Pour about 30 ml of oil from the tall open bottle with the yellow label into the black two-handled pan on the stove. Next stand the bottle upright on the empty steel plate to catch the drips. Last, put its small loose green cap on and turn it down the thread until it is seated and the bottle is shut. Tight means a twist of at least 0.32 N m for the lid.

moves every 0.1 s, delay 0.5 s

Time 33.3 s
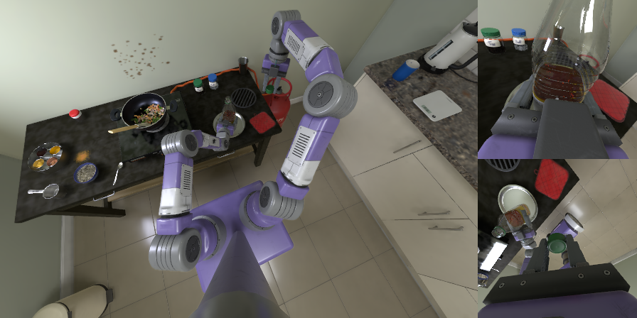C568 R534634384495599485596500471036e556577320 L487701401520525595598501479076e449624313

R480507505
R471510507 L500501500
R463513509
R458514510
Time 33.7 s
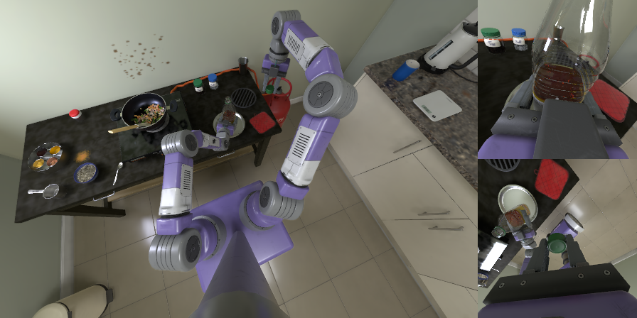C568 R532634385495599485596500471036e555577321 L487701401520525595598501479076e449624313

R457515510
R457515511
R457515511
R457515510 L500501500
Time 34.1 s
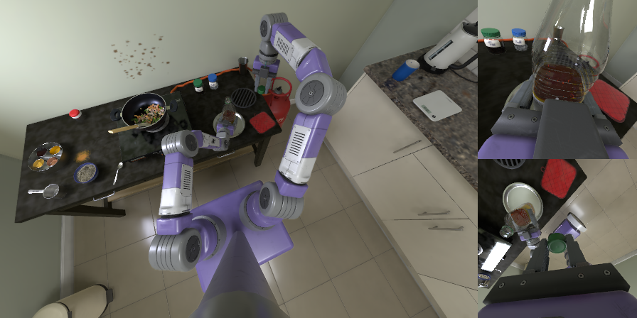C568 R521638388495599485596500471036e550580326 L487701401520525595598501479076e449624313

R462513509
R467511508
R477508506
R486505504
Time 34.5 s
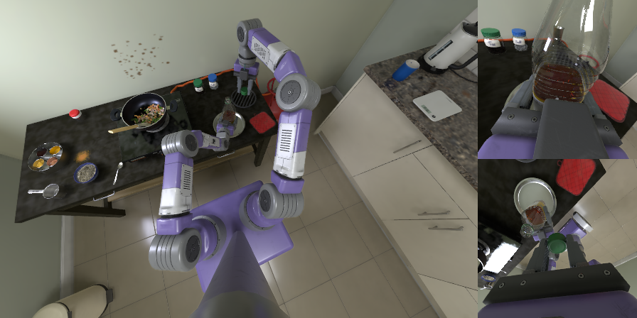C568 R499646393496599485596500471036e538588334 L487701401520525595598501479076e449624313

R494502502
hold
hold
hold
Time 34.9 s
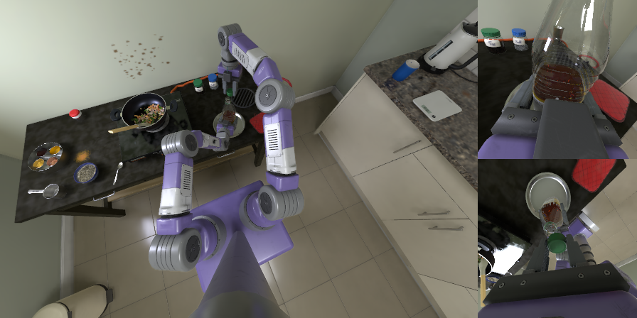C568 R488650396496599485596500471036e526596339 L487701401520525595598500479076e449624313

hold
R500500501
hold
hold
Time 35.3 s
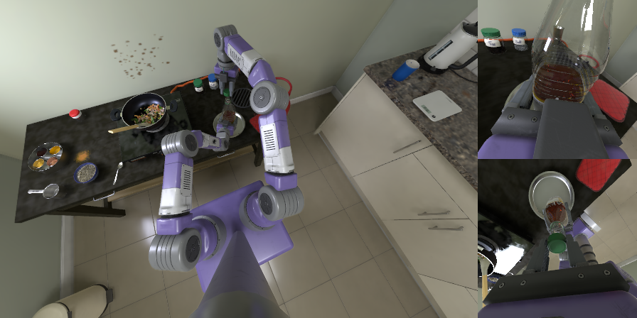C568 R486650396495599485596500471036e524597339 L487701401520525595598501479076e449624313

hold
hold
hold
hold
